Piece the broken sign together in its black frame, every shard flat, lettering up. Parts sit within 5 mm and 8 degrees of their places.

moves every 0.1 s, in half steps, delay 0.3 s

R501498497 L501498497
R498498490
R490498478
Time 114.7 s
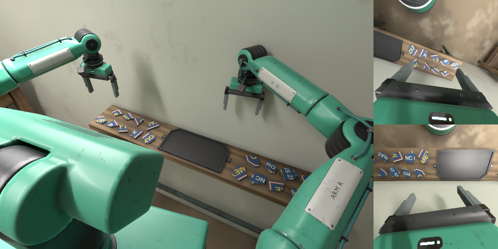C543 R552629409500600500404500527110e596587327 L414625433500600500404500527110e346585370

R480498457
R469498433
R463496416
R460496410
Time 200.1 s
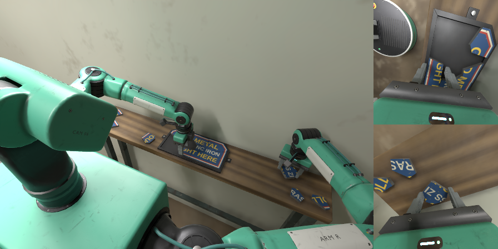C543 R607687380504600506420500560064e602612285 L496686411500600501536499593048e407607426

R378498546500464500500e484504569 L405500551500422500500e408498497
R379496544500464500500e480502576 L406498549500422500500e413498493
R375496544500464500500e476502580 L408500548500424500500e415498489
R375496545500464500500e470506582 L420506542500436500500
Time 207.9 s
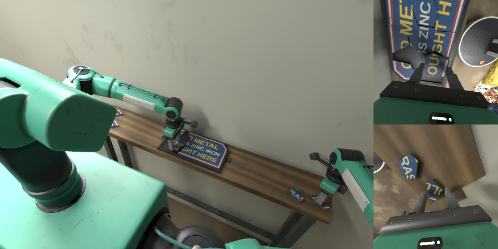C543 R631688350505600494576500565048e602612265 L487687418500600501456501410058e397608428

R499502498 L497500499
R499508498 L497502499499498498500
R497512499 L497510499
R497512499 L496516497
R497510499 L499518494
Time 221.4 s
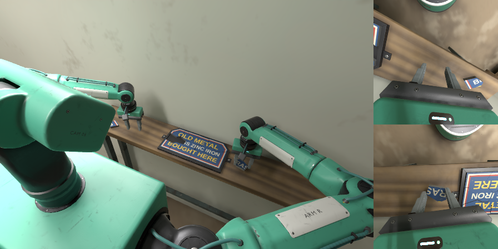C543 R554684389501600500404501528048e597611307 L430684444501600500404501527049e344604416

R392496566500488500500e437502605 L411498542501574502500
R392498566501488502500e433504598 L417500539500570500500
R391500564501488502500e425510595 L430508531500558500500
R394498565502488499500e420512588 L448512525501546502500
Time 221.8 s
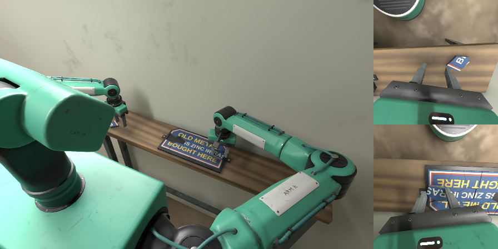C543 R531684403501600499402501520048e586612329 L411684453500600501431500573049e332604409

R395498563502488499500e414508585 L468516513501528502500
R402500559502490499500e412510577 L486518504500512500500
R416498553501492502500e422508561 L497510499500504500500
R434502538501494502500
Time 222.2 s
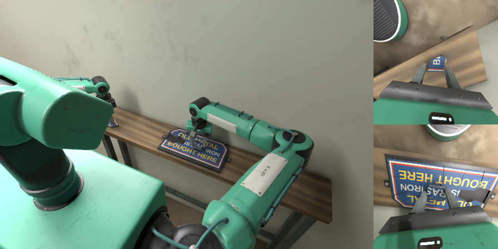C543 R508685417501600499401501512048e569614348 L399687459500600500459500591049e327606405

R460506523503496501500
R480510509
R495506503500498500500
R499502498
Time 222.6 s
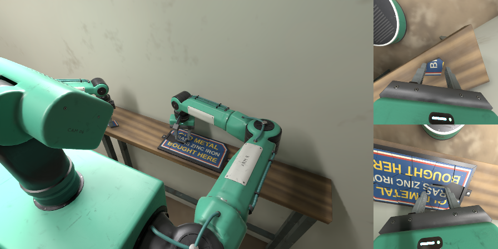C543 R493685426501600499400501507048e556615358 L398689459500600500461500592049e327606405

hold
hold
hold
hold
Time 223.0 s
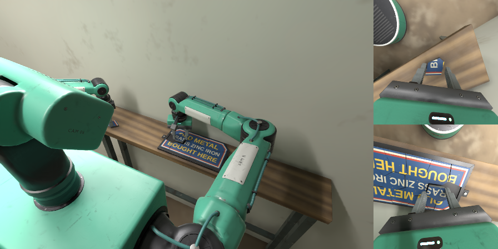C543 R492687427501600499400501506048e555616359 L398688459500600500461500592049e327606405

R503498496 L503496496
R505498496 L505496496
R505498496
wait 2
R501500497 L501504497
R501502497 L501508497
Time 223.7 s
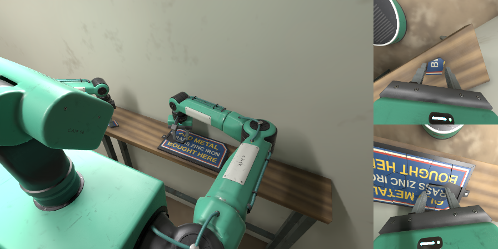C543 R493687426501600499400501506048e555616358 L399688459500600500461500592049e327606406

R501504497 L501510497
R499504498 L501510497
R499508498 L501508497
R501510497 L501506497
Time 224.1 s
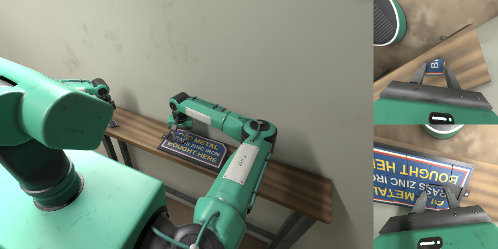C543 R493687426501600499400501506048e555617358 L399690459500600500461500592049e327607406

R503508496
R505504496 L501500497
R505502496
R503500496500500500510 L501498497500500500491
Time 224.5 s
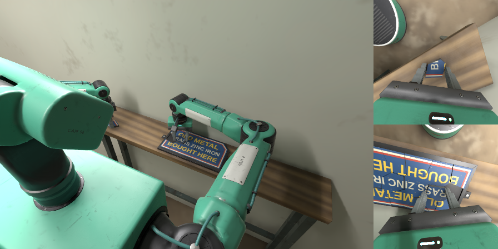C543 R493689426501600499400501506048e555618358 L399692459500600500461500592049e328607406

R501498497500500500505
L501498497500500500493
hold
R501496497 L501496497
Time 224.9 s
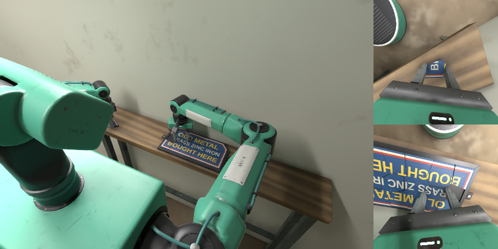C543 R494690426501600499400501506058e555618358 L399692459500600500461500592044e328607406

R504484494 L501482497
R511470486500502500500 L505466496502496499500
R535458461502504499500e543474473 L529458486503480501500
R560456439503508501527e570472452 L558462477501462502500
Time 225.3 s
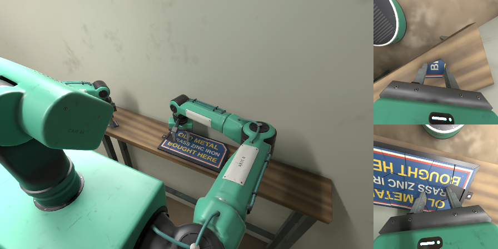C543 R494689426501600499400501506053e555618358 L399691459500600500461500592044e328607406

R578464421501510502500e584476434 L588476470500442500500
R585472413498510501500e584478425 L602490463500430500500
R587474408498510501500 L610496461500424500500e572498546
R585474407500510500500 L607498461499422498500e581496546
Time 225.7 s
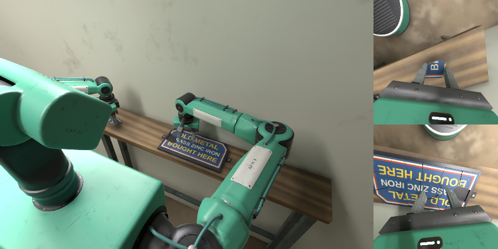C543 R504681415500600500401500511075e569612348 L410684455500600501439499579044e332605409

R585472409500510500500e571486402 L607498461501422497500e581496541
R585476407498510501500 L609498460502420499500e587502539
R587476408498510501500 L611498459500420500500e592504536
R586472411500510500500 L610494461499422498500e597500532
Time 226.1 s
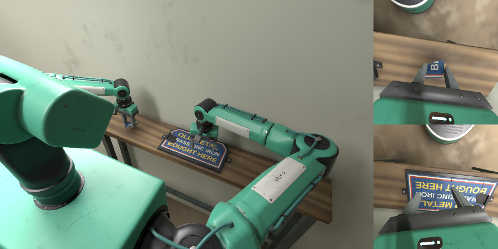C543 R520676399500600501401500517080e582608334 L430684448500600500409500541044e344604416

R585474409500512500500 L607496461499422498500e601502527
R584476410499510498500 L606498461500422500500e603504522
R582476415499510498500 L606498461500424500500e605506517
R575478420498510501500 L600500464502428499500e600506510
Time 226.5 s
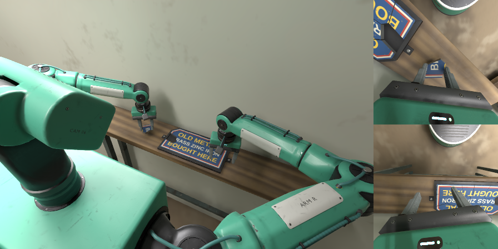C543 R541671378500600501403500526080e598605304 L456684440500600500403500478044e367604425

R563480433498508501500 L586500471501436497500
R548486447500506500500 L568502475501448497500
R529498467499504498500 L541506483499466498500
R512506483 L518510491500484500500
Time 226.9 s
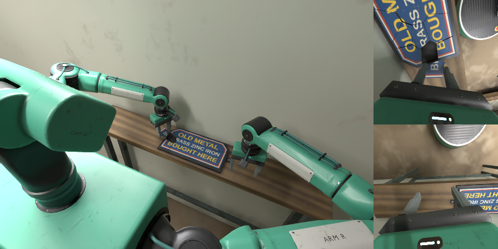C543 R557667362499600501405499532080e602605280 L477684432500600500426500432044e387605428

R501506493 L505508497500494500500
hold
hold
hold
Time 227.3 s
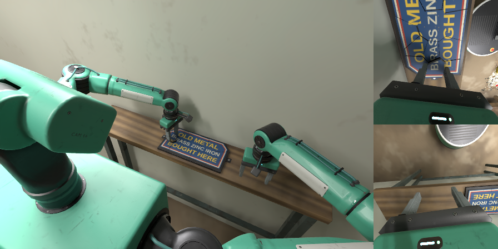C543 R561667357500600500406500534080e603606273 L484686430500600500439500421044e394607428

hold
L496498502
R495498503 L495498503
L492500502
hold
L497498499
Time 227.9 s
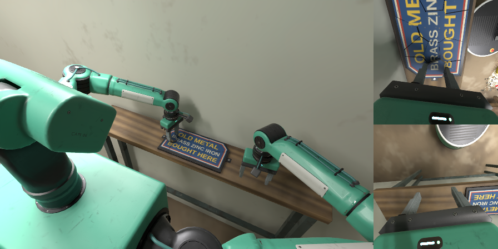C543 R561667357500600500406500534080e603606273 L484686430500600500439500421044e394607428

hold
hold
L497500499
hold
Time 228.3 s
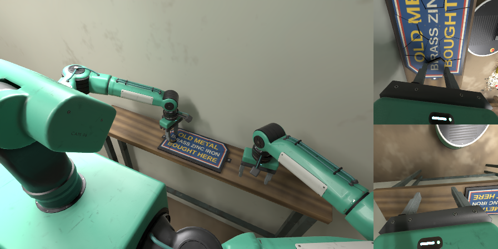C543 R561667357500600500406500534080e603606274 L483687431500600500439500421044e393607428

L497502499
L497504499
L497508499
L497510499502500499500
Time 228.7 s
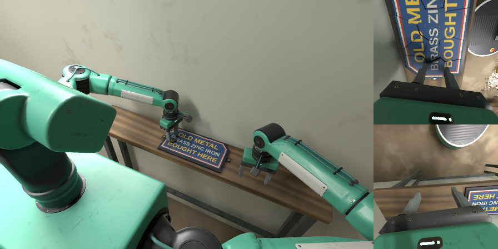C543 R561667357500600500406500534080e603606274 L483687431500600500439500421044e393607428

L497510499
L497506499
hold
L497498499500500500510
